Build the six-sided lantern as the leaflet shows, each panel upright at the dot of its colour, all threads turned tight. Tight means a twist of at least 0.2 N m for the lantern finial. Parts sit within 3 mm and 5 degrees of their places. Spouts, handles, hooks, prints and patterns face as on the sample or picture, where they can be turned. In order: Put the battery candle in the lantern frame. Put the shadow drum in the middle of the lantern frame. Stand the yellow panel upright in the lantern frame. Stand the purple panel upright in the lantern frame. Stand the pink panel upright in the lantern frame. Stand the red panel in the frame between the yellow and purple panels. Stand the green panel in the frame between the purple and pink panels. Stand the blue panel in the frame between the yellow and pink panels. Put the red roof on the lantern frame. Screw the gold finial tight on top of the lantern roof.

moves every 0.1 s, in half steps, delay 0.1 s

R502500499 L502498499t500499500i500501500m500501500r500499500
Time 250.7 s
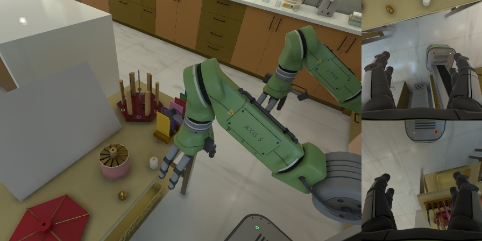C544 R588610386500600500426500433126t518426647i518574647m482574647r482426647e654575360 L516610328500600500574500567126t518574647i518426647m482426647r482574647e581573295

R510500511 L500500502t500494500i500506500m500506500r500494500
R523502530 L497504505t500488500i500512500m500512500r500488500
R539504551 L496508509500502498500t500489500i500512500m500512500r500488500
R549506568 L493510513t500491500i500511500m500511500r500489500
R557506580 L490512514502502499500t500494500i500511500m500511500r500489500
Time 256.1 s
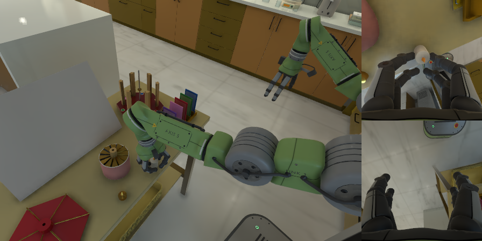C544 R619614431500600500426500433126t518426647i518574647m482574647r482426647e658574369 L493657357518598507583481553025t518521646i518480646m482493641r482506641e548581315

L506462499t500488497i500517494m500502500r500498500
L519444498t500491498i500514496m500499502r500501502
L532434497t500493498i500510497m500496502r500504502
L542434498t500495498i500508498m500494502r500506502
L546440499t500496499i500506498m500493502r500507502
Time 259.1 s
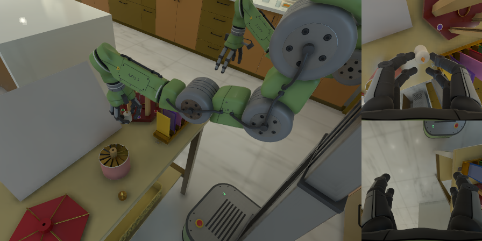C544 R570614480500600500432500427126t518426647i518574647m482574647r482426647e614574420 L462636397518598508578481559027t518522646i518479647m482483645r482517645e519577355

R505496495 Lm500504499r500496499 B520497504
Lt500495499i500507498m500499500r500500501 B512498502
Lt500497499i500505498m500496501r500503501
Li500504499m500495502r500504502
Lt500498499r500504501
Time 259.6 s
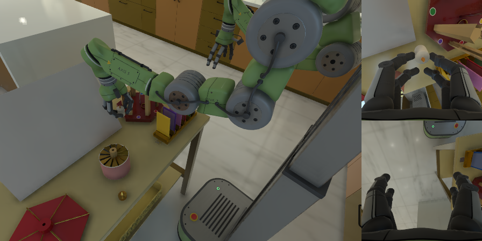C544 R562614487500600500432500426126t518426647i518574647m482574647r482426647e607574428 L455636403518598508578481560026t518521647i518479647m482487644r482513645e513577362

Li500503499m500497501
Lr500502500
Lt500498500r500502500
Lt500497500i500505499m500501500r500500499
Lt500496499i500507498m500503499r500498499
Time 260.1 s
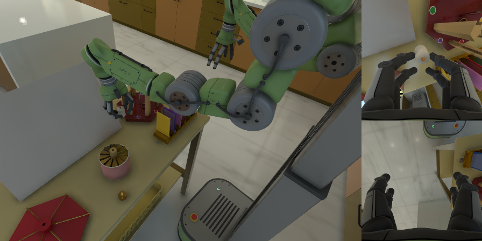C544 R562614486500600500432500426126t518426647i518574647m482574647r482426647e607574428 L455636403518598508578481560027t518522646i518479647m482482646r482517646e513577362

Li500506499m500502500
Lt500497499i500505499m500500499r500499500
L502490499i500504499m500498500r500501501
L502470500500502500500t500498500
L505444505i500503499m500498501r500502501
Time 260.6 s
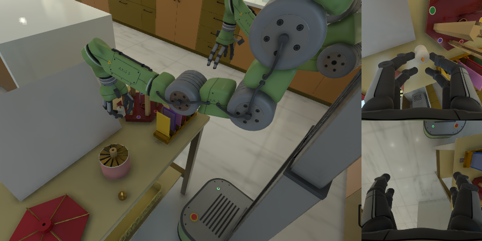C544 R562614486500600500432500426126t518426647i518574647m482574647r482426647e607574428 L455635403517598509578481560027t518521647i518479647m482484645r482516645e513577362

L510420517500504500500
L520410529500506498500t500498499
L530420544500506498500
L541440559500506498500i500503499
L549466576500506498500r500501500e508480533
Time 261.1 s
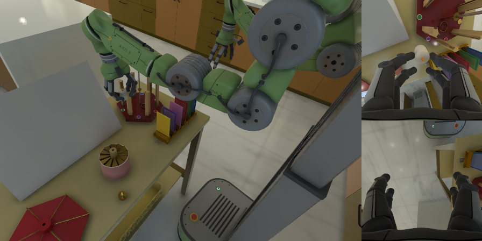C544 R562614486500600500432500426126t518426647i518574647m482574647r482426647e607574428 L459615409518598508580481557027t518522647i518478647m482482646r482518646e514565365

L553488585m500499500e509494537
L553502587502504499500e509498539
Re500498502 L549510578502504499500i500504499m500501500r500499500e507506537
L536516554502504500500t500497499i500505498m500502499r500498499
L523518530t500496499i500506498m500503499r500497499
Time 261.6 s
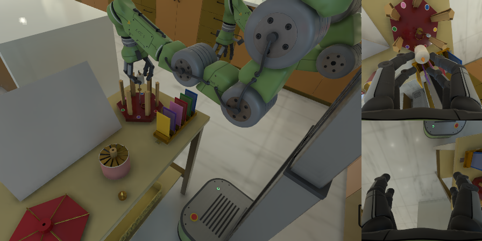C544 R562614487500600500432500426126t518426647i518574647m482574647r482426647e607574428 L473612432519598507582480553027t518522647i518478647m482481646r482518646e517563374

L512512511
hold
L500498498i500505499
Lt500497499
L500500498500500498500i500504499m500499500r500501500
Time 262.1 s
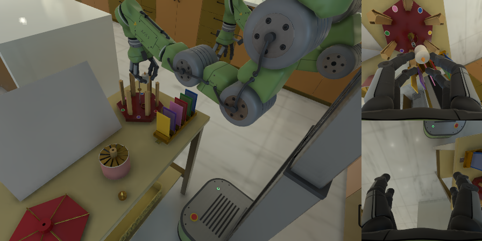C544 R562614486500600500432500426126t518426647i518574647m482574647r482426647e607574428 L476615436519598508583480552027t518522647i518479647m482484645r482516645e517564376

L495502497t500498499i500503499
L493510496m500498501r500502501
L497530497t500497499i500504499m500500501r500501500
L499552498t500495499i500508498m500503499r500497499
L500570498t500494499i500509498m500505499r500495499
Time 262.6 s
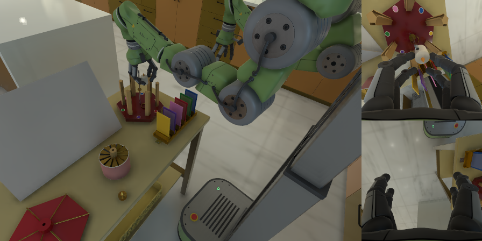C544 R562614487500600500432500426126t518426647i518574647m482574647r482426647e607574428 L475619436520598508583479552027t518522646i518479647m482482646r482517646e516566376

L502576499t500495499i500508498m500503499r500497499
L502574499t500496499i500506498m500500499r500499500
L500566498t500497499i500505499m500498501r500502501
L500560498i500504499m500497501r500503501
L502554499t500498499m500497501r500503501
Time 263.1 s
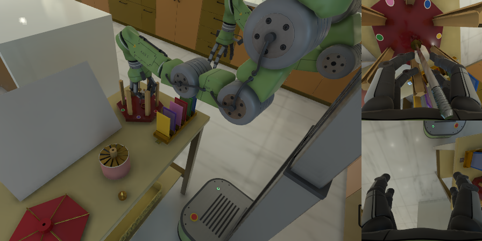C544 R562614487500600500432500426126t518426647i518574647m482574647r482426647e607574428 L475638436520598508583479552026t518521647i518479647m482486645r482514645e517575376

L502542499i500503499r500503501
L502530499m500498500
L500524498
L500518498t500498500
Li500505498m500501500r500499499
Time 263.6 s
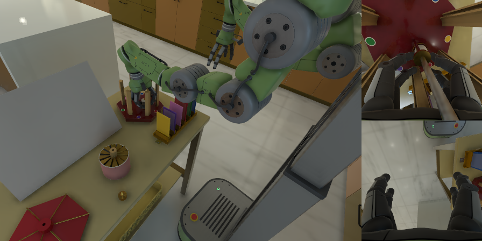C544 R562614487500600500432500426126t518426647i518574647m482574647r482426647e607574428 L475650436520598508583479552027t518522646i518478647m482482646r482517646e516579377

Lt500497499i500505499m500502500r500498499
Li500504499r500499499
Lm500501500
L502500499
Lt500496499i500505499
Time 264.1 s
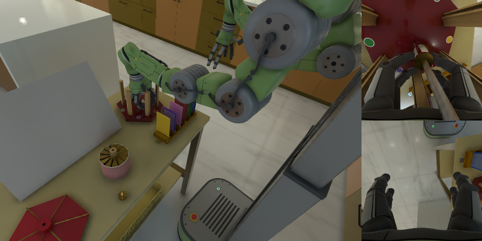C544 R562614486500600500432500426126t518426647i518574647m482574647r482426647e607574428 L475651436520598508583479552027t518522647i518479647m482484646r482516645e516580377

Lm500501500r500499500
L500502498t500495499i500506499
hold
Lt500496499i500504499
Li500503499m500499500r500501500
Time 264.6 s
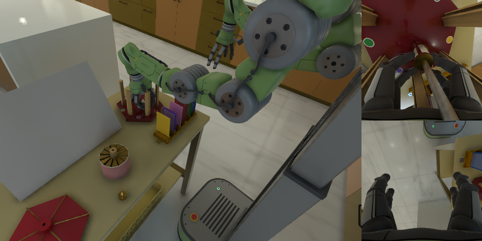C544 R562614486500600500432500426126t518426647i518574647m482574647r482426647e607574428 L475651436520598508583479552027t518522647i518480647m482484646r482515645e516580377

Lt500497499i500502499
Lt500499500i500501500
L503502497t500501500i500500501m500501500r500499500
Lt500501500i500499500m500499500r500501500
Lt500502500i500499500m500498500r500502500
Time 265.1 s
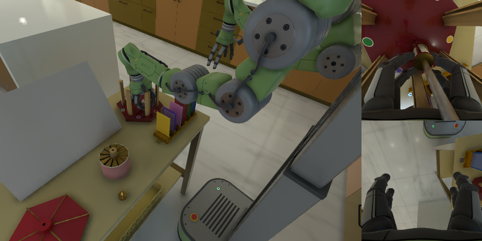C544 R562614487500600500432500426126t518426647i518574647m482574647r482426647e607574428 L475652436520598508583479552029t518524647i518478647m482484646r482516645e516580376

Lt500502500i500498500m500497500r500503500
Lt500503500i500496500m500496500r500504500
L500480500t500501500m500494501r500506501
L500454500m500494501r500506501
Re498498501 L502434499r500505501e500484500
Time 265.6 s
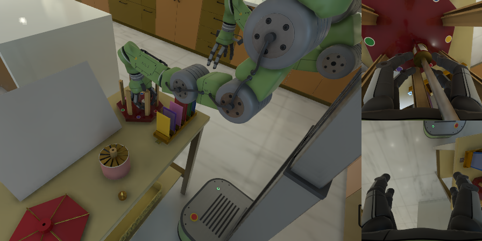C544 R562614487500600500432500426126t518426647i518574647m482574647r482426647e607574428 L474649436520598508583479552036t518526647i518475647m482479646r482521646e516579376

L503424497
L500418498m500498500
L500420498r500501500
L501424496
L500434492
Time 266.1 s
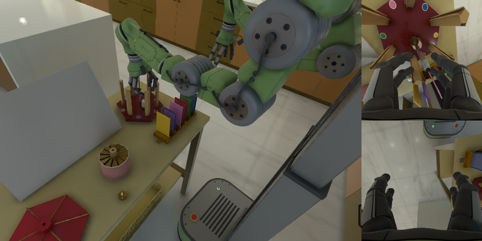C544 R562614486500600500432500426126t518426647i518574647m482574647r482426647e607574428 L475628436519598508583479552036t518526647i518474647m482475647r482525646e517572376

L495450470
L490466442
Re500498502 L485482418e506504460
L481498401
L479514394
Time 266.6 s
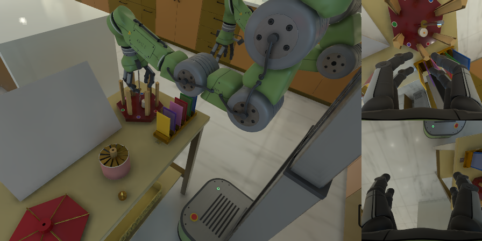C544 R562614487500600500432500426126t518426647i518574647m482574647r482426647e607574428 L472618422519598509583479552036t518526647i518474647m482475647r482525646e518567370

L478526396
L481546409
L487562429
L492564455
L496558476
